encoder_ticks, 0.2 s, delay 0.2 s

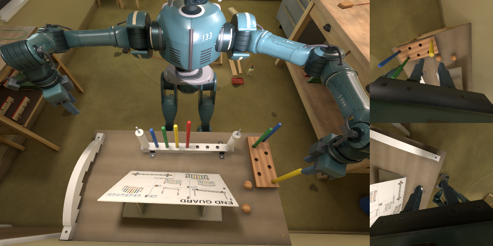R joints 111 76 -85 101 -79 114 -92, 387 -413 331, -1 0 -100, -87 -50 1, 48. L joints 108 43 -101 56 -80 98 -107, 574 376 285, 0 0 -100, 87 -50 0, 35. Torso joints 423. Base. Camera 726 -16 807, -50 0 -87, -2 100 1
3314,2910,1079,3200,1150,3347,1003,48,3274,2533,896,2688,1143,3164,831,35,423,0,0,2048

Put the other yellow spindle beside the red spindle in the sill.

3314,2909,1078,3200,1150,3347,1003,48,3251,2535,893,2672,1134,3139,811,35,423,0,0,2048
